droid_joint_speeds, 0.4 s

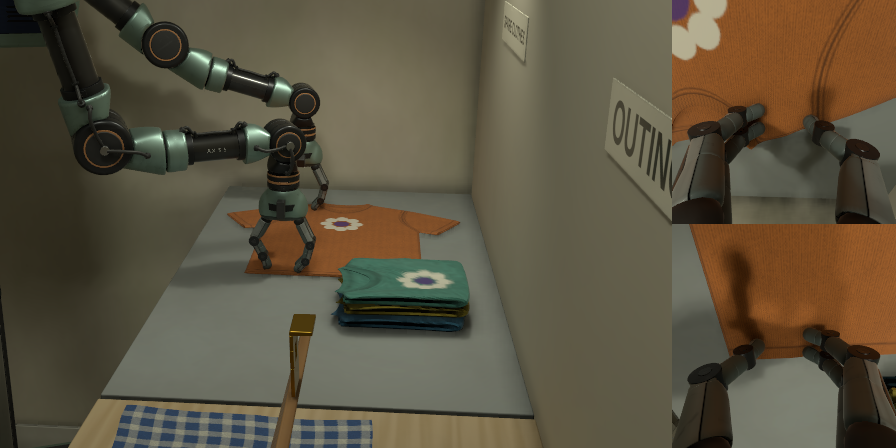R joints 8 -5 84 -5 -92 22, 460 -206 18, 0 0 -100, 93 -37 0, 42, tips 0 -30 145, 12 29 146, -12 29 146. L joints 43 -9 29 -7 -73 -14, 600 143 18, 0 0 -100, -93 37 0, 42, tips 0 30 146, 12 -29 146, -12 -29 146. Torso joints 836. Base. Camera 56 -1696 628, 30 89 -33, 95 -32 2

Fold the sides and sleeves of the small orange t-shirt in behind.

[0.01, 0.00, -0.02, 0.00, 0.00, 0.00, 0.67, 0.000, 0.000, 0.000, 0.000, 0.000, 0.000, 0.000, 0.000, 0.000, 0.04, 0.00, -0.09, 0.01, 0.05, 0.01, 0.67, 0.000, 0.000, 0.000, 0.000, 0.000, 0.000, 0.000, 0.000, 0.000, -0.001, 0.000, 0.000, 0.000]
